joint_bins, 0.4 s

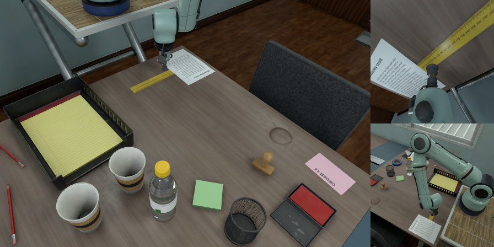R joints -2 64 26 138 52 -31 -3, 489 30 30, 0 0 -100, -50 -87 0, 40. Camera 1178 -492 673, -48 46 -74, 65 76 5

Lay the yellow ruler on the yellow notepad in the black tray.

132 146 128 119 120 119 127 0
